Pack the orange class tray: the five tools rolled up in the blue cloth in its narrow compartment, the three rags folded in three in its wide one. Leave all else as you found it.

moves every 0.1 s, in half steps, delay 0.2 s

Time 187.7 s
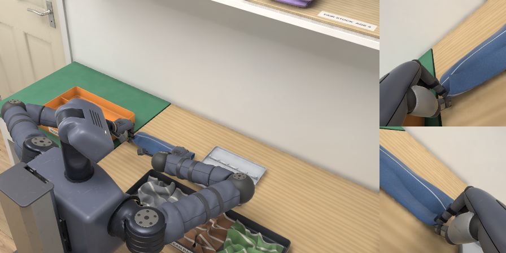C538 R504790556514595527544470584000t514539625i517551626m506545562r490543556l478542551e551735475 L452790592517595525445530422000t515461625i517447626m507455563r490457556l478458551e350739565

R499496496493500505500t501489500i498515500m500498509r500498509l500498504 L495496496495500503500t501511500i499486500m500501509r500502508l501502505
R499496496493500505500t501487501i498516500m500498505l500499503 L496496498495500503500t501513500i499485499m500501507
R499496496494500502500i499511501m500499504 L496496498493500505500t500509501i499491500l500500502
R499496496494500502500t500497500i500503500l500500502e502490499 L494496499493500505500i499498500r500500502
R499496496495500503500i500499500m500501502e502488499 L496496498495500503500t499500500r500500502l500500502
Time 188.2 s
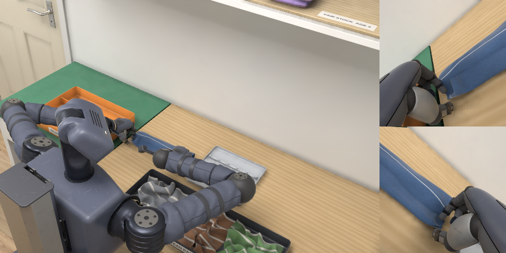C538 R504789554511597522545476586010t515529624i515566625m506543572r490540565l478540556e551734474 L451789591514597520444525421011t515471624i516434625m507456573r490460564l479460557e350738565

R499498496497500502500i500498500l500500502 L496498498t500499500
Lt500499500i500501500
Ll501500501
Rl501500501
R500500500500498500500 L500498500498500501500
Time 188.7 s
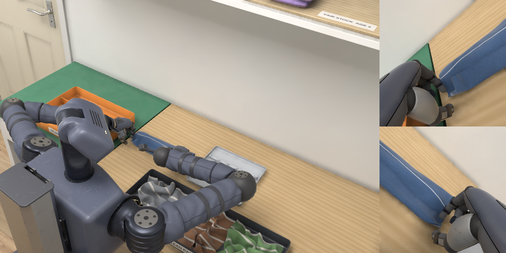C538 R504789553510598519545479587012t515528624i515566625m506543574r490540566l478539559e551732474 L450789591512598517443521420012t515472624i515434626m507457574r490460566l478460559e349737565

R502492499498494501500 L498492501497504502500
R505482497495492503500 L497482502497508502500
R507478495494490502500 L494478502496510505500
R507478495494490502500 L494478502496512505500
R505478497495490503500 L495478503495512503500
R506478498495488503500 L496478505495512503500
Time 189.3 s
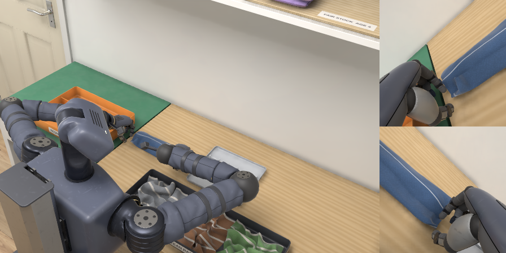C538 R504786553508598516541482590012t515527624i515566625m506543574r490540566l479540559e553730472 L449786591511598514439518423012t515472624i515434626m507457574r490460566l479460559e348736564

R508478504494482502500 L502478506496520505500
R510476510493476500500 L507478507496526505500
R512476514493472500500e508474483 L511476509496530505500e505484504
R510476515494472502500e508472483 L512476511496530505500
R511478512496472501500 L511476509498530504500
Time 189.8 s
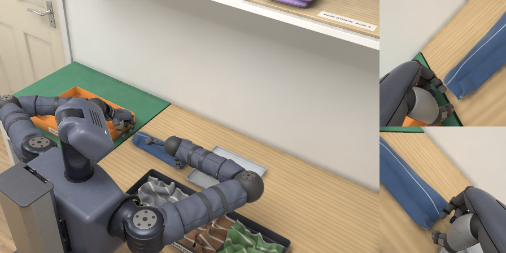C538 R506780553504599511527488596012t515527624i515566625m506543574r490540566l479540559e556725467 L449780592508599509426512433012t515472624i515434626m507457574r490460566l479460559e347733563

R511476512494472499500 L511478509498532504500
R509476513493472500500 L511476509497532507500
R509476513494474502500 L511476509497530507500
R512478514496474501500 L511476509497530507500
R512476514494472499500 L511478509497530507500
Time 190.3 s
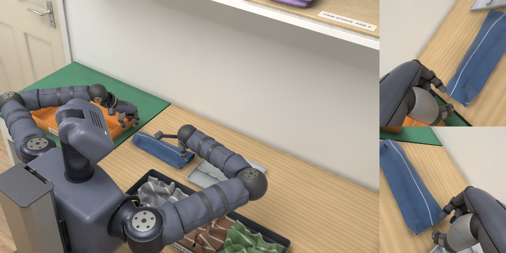C538 R509774557502600506501494600012t515527624i515566625m506543574r490540566l479540559e557719465 L452774595505600504410506457012t515472624i515434626m507457574r490460566l479460559e350731565

R509476513493472500500 L511478509498530504500
R508478512494474502500 L511478509498530504500
R505488507498484501500 L506486505498518504500
R502496503500494500500
L500500500500500500500
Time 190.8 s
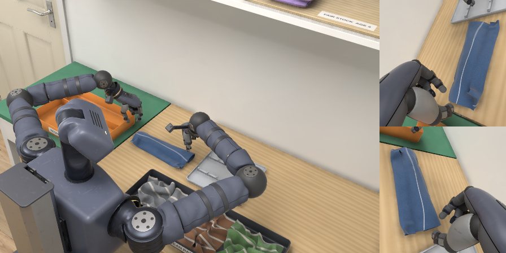C538 R511767560500600500476500597012t515527624i515566625m506543574r490540566l479540559e556718466 L455768597501600500401501484012t515472624i515434626m507457574r490460566l479460559e357730569

L498500501
hold
R502500499
hold
R501500497
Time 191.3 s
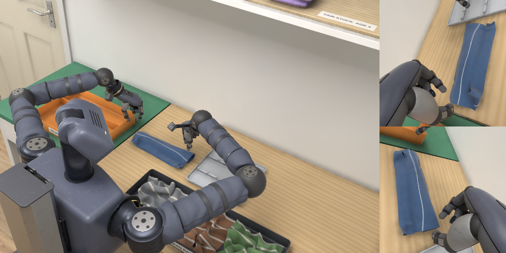C538 R511767561500600500473500596012t515527624i515566625m506543574r490540566l479540559e556718466 L455767598500600500401500487012t515472624i515434626m507457574r490460566l479460559e358729570

R501500497
R502500499
hold
hold
hold
L501508494497514499500t500502500i500498500
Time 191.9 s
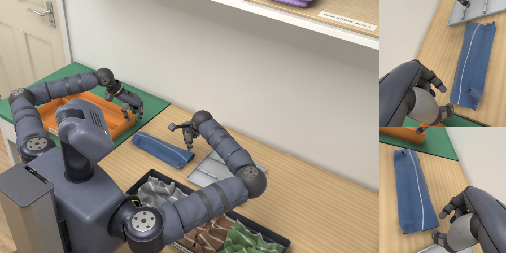C538 R512767560500600500473500596012t515527624i515566625m506543574r490540566l479540559e556719466 L455767598500600500401500487012t515472624i515434626m507457574r490460566l479460559e358729570

L503518491496526501500e512500507
L506524491494530502500
L506522491494530502500
L506524491494530502500
L506524491494530502500
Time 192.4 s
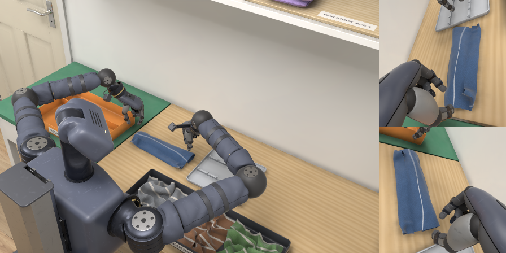C538 R512767560500600500473500596012t515527624i515566625m506543574r490540566l479540559e556718466 L456771596499600496400499505015t515474624i515432626m507457574r490460566l479460559e360730571

L506522491493530500500
L505522489493530500500
L505522489496528501500
L506524491496528501500
L506522491494530502500
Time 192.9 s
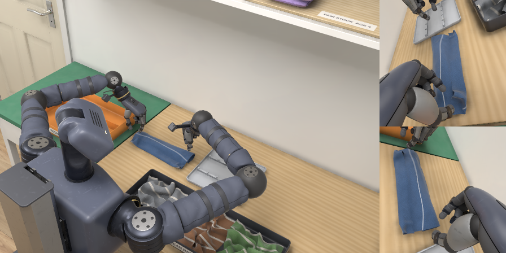C538 R512767560500600500473500596012t515527624i515566625m506543574r490540566l479540559e556718466 L457777593496600491406499533015t515474624i515432626m507457574r490460566l479460559e366734574

L504522492494528502500
L504520495497518502500
L501520497
L499520498
L499518498
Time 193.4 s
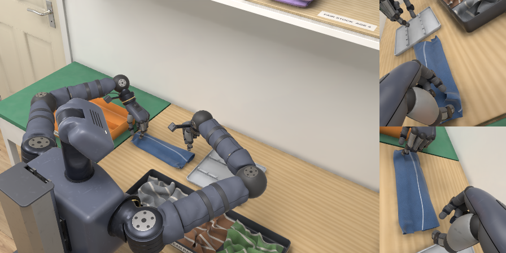C538 R512767560500600500473500596012t515527624i515566625m506543574r490540566l479540559e556718466 L459783591493599488415500553015t515474624i515432626m507457574r490460566l479460559e374737576

L500518500
L500518500e500500500
hold
L500502500
hold
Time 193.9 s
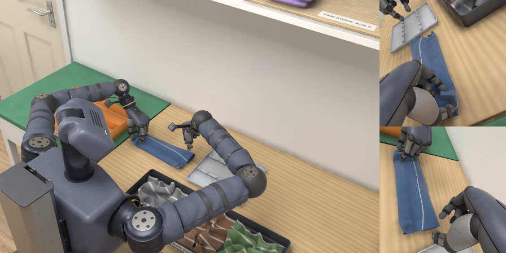C538 R512767560500600500473500596012t515527624i515566625m506543574r490540566l479540559e556718466 L458788591492599488415500552015t515474624i515432626m507457574r490460566l479460559e374739575

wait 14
Lt500494500i500506500
hold
Li500506500
Lt500495500i501506500
Lt500496500i501506500
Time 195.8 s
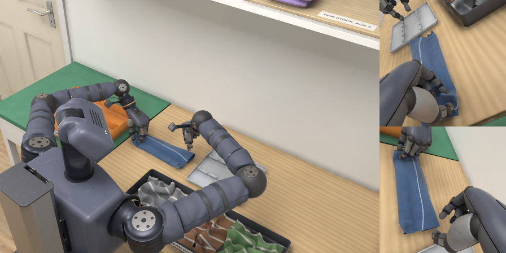C538 R512767560500600500473500596012t515527624i515566625m506543574r490540566l479540559e556718466 L459788591493599488415500552008t515469624i515437626m507457574r490460566l479460559e374738575

Lt500496500i501506500
Lt500495500i501506500
Lt500495500i501506500
Lt500495500i501507499
Lt500495500i501507498
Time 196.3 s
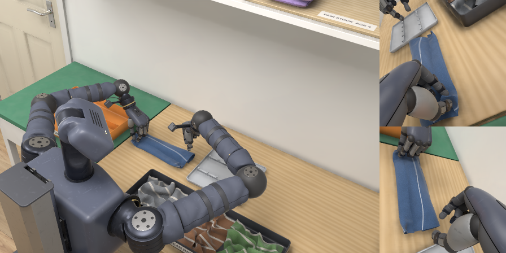C538 R512767560500600500473500596012t515527624i515566625m506543574r490540566l479540559e556718466 L459788591493599488415500552000t515463625i516445626m507457574r490460566l479460559e374738575

Lt500494500
Lt500492499i500502499
Lt501486495i502514495m500500499r500500499l500500499
Lt503475488i505526488m500500497r500500497l500500497
Lt504466482i507536481
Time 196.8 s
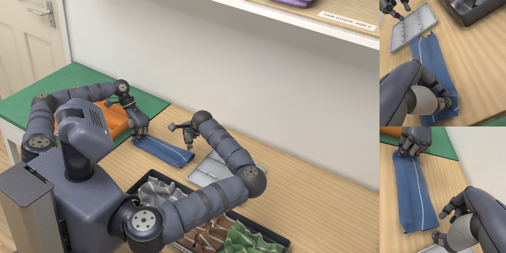C538 R512767560500600500473500596012t515527624i515566625m506543574r490540566l479540559e556718466 L459788591493599488415500552000t515460626i516446626m507457574r490460566l479460559e374738575

Lt505465482m500500497r500500497
Lm500500497r500500497l501499498
Lm500500497l501499498
Lm500500497r500500497l501499498
Lm500500497r500500497l500500498
Lm500500497l500500498
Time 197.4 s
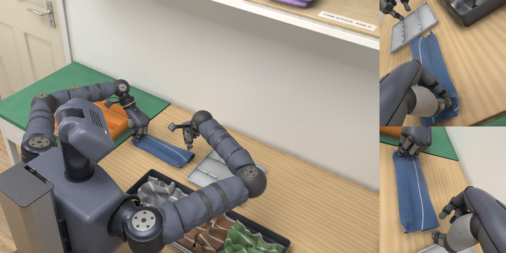C538 R512767560500600500473500596012t515527624i515566625m506543574r490540566l479540559e556718466 L459788591493599488415500552000t515461625i517448626m507457569r490460562l479460555e374738575

L499498498503500498500m500500497r500499497l500500498
L497494495507500495500m500500497l500500498
L495490493508500494500m500499498l500499498
L495490493510500493500r499499499
L495490493512500492500m500499499
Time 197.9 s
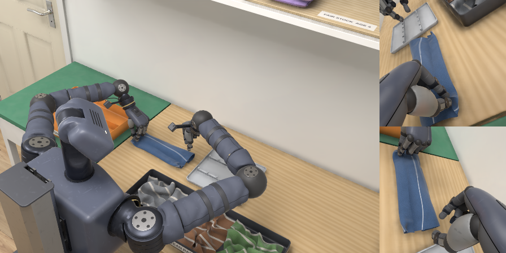C538 R512767560500600500473500596012t515527624i515566625m506543574r490540566l479540559e556718466 L458788591494599491415500552000t515461625i517448626m507456564r490459558l479459552e373738575

L494490495510500493500r500499499
L493492493511500495500r500499499
L490496490514500493500
L489498488515500490500r500499499
L489498488515500490500
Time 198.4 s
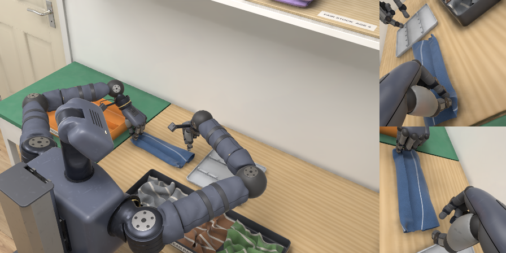C538 R512767560500600500473500596012t515527624i515566625m506543574r490540566l479540559e556718466 L457785589500600501415500552000t515461625i517448626m507455563r490458556l478458551e366737573

L489496488515500490500
L491496487515500490500
L493498490512500492500
L497500495
L499500498
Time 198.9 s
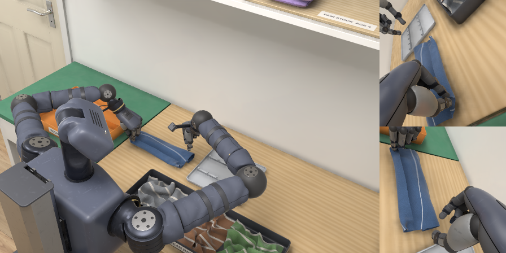C538 R512767560500600500473500596012t515527624i515566625m506543574r490540566l479540559e556718466 L455784587510598515415500552000t515461625i517448626m507455563r490457556l478458551e357736569

L500500500500500500500
hold
hold
R485502506503490501500t500504500i500495500 L497500495505500497500
R470504513504478502500 L494502492513500494500
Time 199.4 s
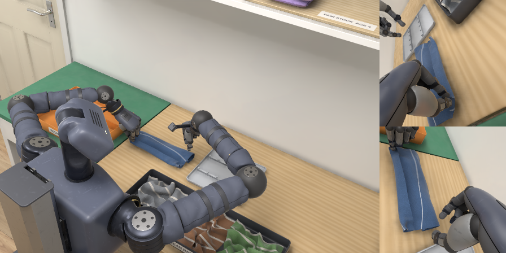C538 R512767560500600500473500596012t515527624i515566625m506543574r490540566l479540559e556718466 L454784586511598518415500552000t515461625i517448626m507455563r490457556l478458551e355736568

R462506516504474502500t500504500i500495500 L492502491514500493500
R461506517507474503500t500504500i500494500 L492500491513500491500
R464506518507476503500i501495500e489512520 L494500492513500491500
R465506517504476502500t500503500i501494500 L494502492513500491500
R465504517504474502500t500504500i501494500 L493502490513500491500
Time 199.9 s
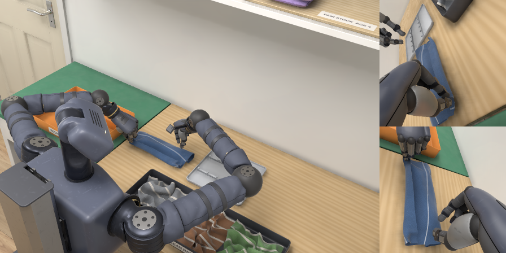C538 R504768564498600504455495589004t515533624i516559626m506543574r490540566l479540559e554722470 L453784585517594528415500552000t515461625i517448626m507455563r490457556l478458551e351736566

R462506516505474504500i500494500 L493502490514500493500
R464510515506474505500t500504500i500495499 L493502490516500491500
R467512515506472505500t500504500 L492504488515500490500
R466516514506470505500t500504500 L492506488515500490500
R466516514506472505500t500505500 L492506488515500490500
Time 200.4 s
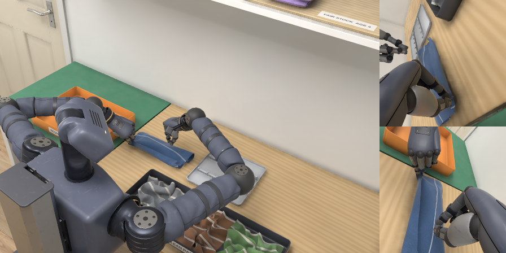C538 R494770569493599508435490575000t515537624i517550625m506543574r490540566l479540559e550728477 L452785583525588541415500552000t515461625i517448626m507455563r490457556l478458551e344735562

R466516514506472505500t500503499i500501500 L492506488515500490500
R467514513506472505500i500499500 L490504490516500491500
R480508506502482503500t500502499i500501500 L494502492
R494502502t500505499i500498500m500500499 L498500497503500498500
Rt501506499i501496499m500500497r500501498l500500498
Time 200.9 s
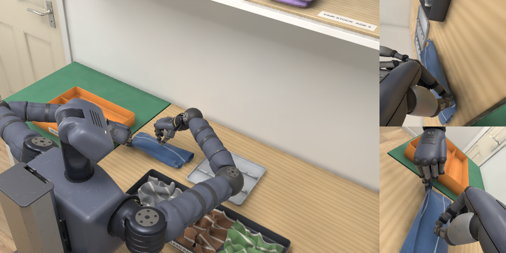C538 R484774572486598510418482555000t515538625i517550625m506543574r490540566l479540559e543737484 L450786580532579552415500552000t515461625i517448626m507455563r490457556l478458551e338734557

Rr500500497
Rm500500497r500500497l500500497
R498504501502502499500m500500497r500500497
R491518501508502490500l500500498e503490498
R483532500513504479500r500501498
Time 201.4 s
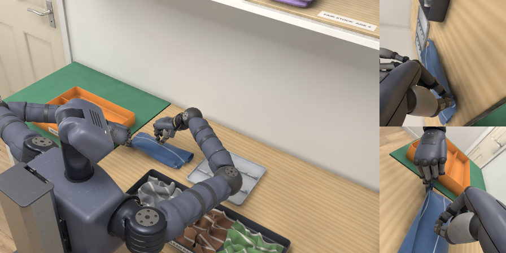C538 R484774572486598510418483554000t515539625i517551625m506543571r490540563l479540557e543738484 L450786580532579553415500552000t515461625i517448626m507455563r490457556l478458551e338734556

R477538499516504474500t500504498m500500499
R476538497516502477500
R483530497510502486500
R493522497
R501520497
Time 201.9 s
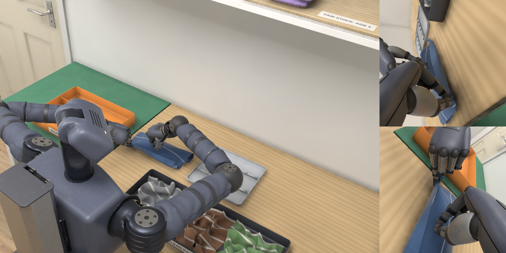C538 R480783573504598521417491555000t515539624i517551625m506544568r490541561l478540555e543735485 L450786580532579553415500552000t515461625i517448626m507455563r490457556l478458551e338734556

R501520497
R498520497
R497518495
R496512491i500497499
R495506486t501509497i502488495
